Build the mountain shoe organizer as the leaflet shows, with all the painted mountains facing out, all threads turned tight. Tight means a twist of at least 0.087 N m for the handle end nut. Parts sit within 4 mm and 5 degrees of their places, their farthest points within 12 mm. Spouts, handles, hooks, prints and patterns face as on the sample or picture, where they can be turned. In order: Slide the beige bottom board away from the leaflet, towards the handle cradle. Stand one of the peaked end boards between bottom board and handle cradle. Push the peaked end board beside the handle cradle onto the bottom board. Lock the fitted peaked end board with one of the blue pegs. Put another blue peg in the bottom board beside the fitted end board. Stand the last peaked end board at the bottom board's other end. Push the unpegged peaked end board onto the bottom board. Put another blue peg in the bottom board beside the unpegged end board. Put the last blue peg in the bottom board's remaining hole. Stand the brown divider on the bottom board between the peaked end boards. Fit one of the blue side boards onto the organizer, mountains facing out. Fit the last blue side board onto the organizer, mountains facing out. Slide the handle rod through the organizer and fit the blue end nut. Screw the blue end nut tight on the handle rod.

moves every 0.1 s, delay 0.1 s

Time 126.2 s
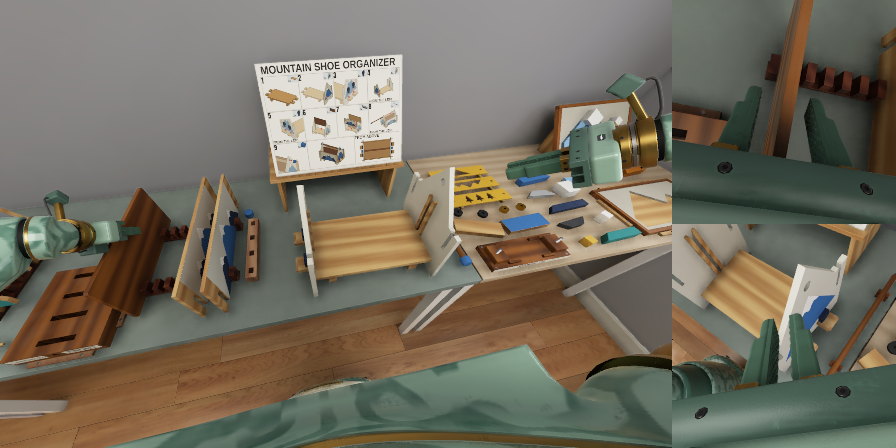C551 R586567337438565544558500581012e633509246 L361624343487577562598501519040e372569237

hold
hold
hold
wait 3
L500488499
L500476499
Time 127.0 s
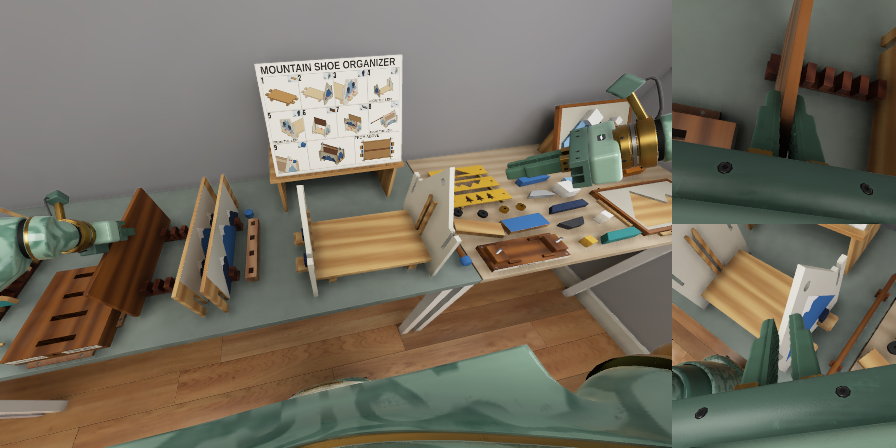C551 R586567337438565544558500581012e633509246 L361624343487577562598501519009e372569238

L503466500501501500500
L508461501501502500500
L521460502500504500500
L533461503500507500500
L540463504500508500500
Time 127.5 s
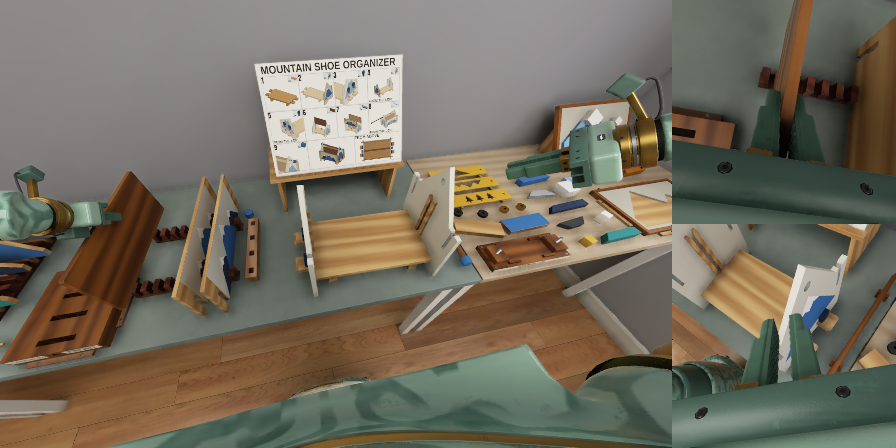C551 R586567337438565545558500581012e633509246 L365606343489577562599501516009e369562237

L541463505500509500500
L542463505501509500500
L543463505501509500500
L543463505500509500500
L542462504500509500500
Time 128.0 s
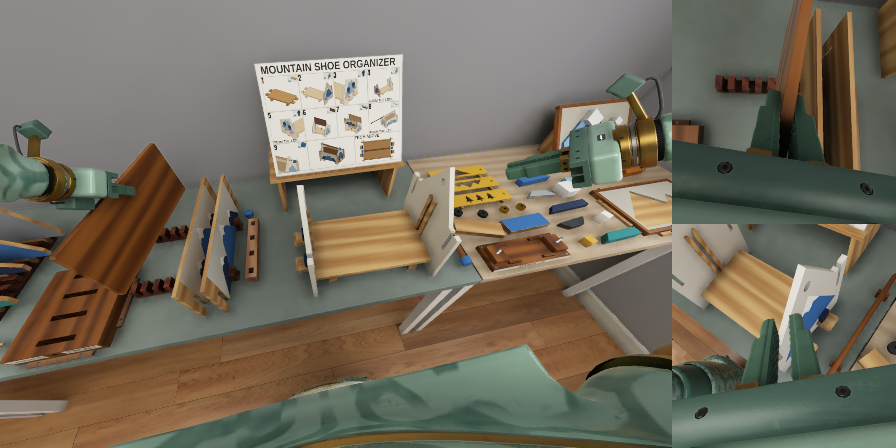C551 R586567337438565544558500581012e633509246 L387587346499577563600501500009e369558242

L542463504500508499500
L541463504501508499500
L541463504501509500500
L541463504500509500500
L542463504500508500500
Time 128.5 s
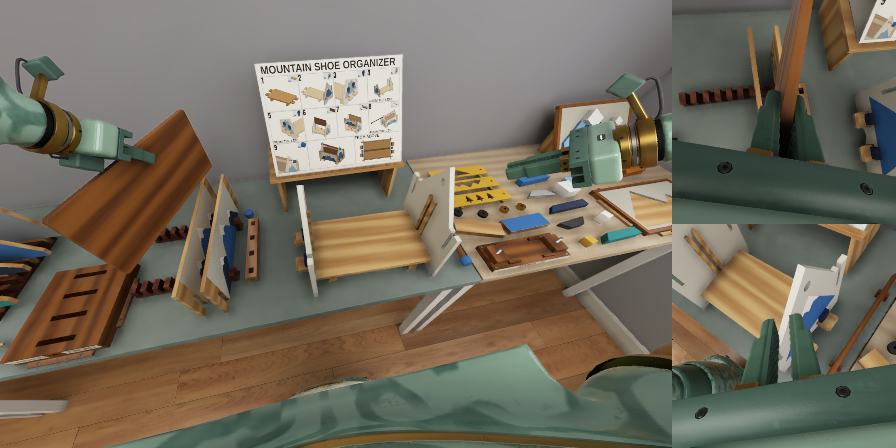C551 R586567337438565544558500581012e633509246 L410566348509577563599501484009e373552256

L543466504501508500500
L545471504501509500500
L547476503500509499500
L550483502500509499500
L552489502500509500500
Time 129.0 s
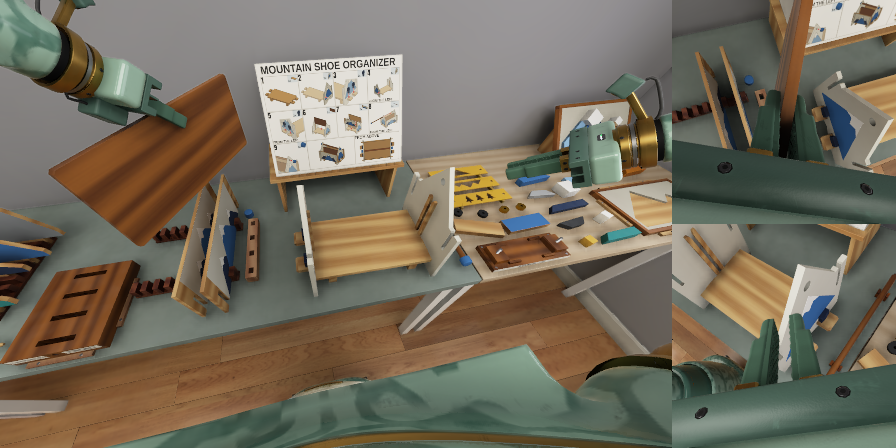C551 R586567337438565544558500581012e633509245 L435550350519578560595500469009e382543272

L554491502500509500500
L555492502500509500500
L554492502501509500500e532496525
L554492502501509499500
L554493501500509499500
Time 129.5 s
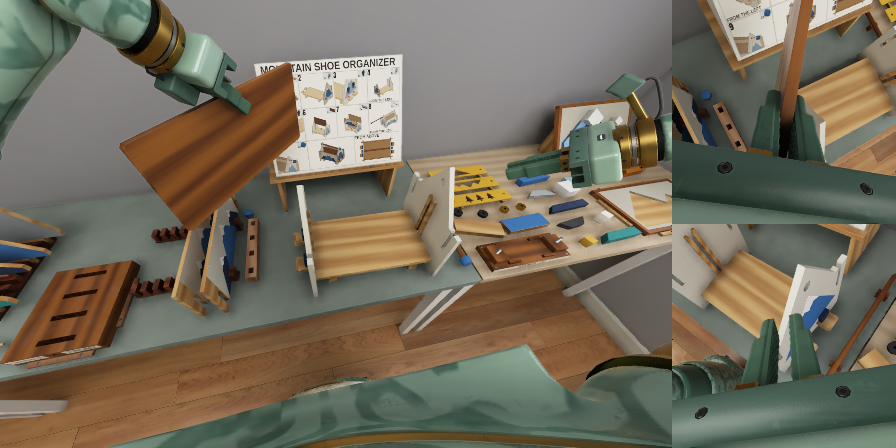C551 R586567337438565544558500581012e633509245 L465545351529578556588501453009e398539286

L554492501500509500500
L554492502500509500500
L554492502500510499500
L553493501501510499500
L551496501501509500500e541497510
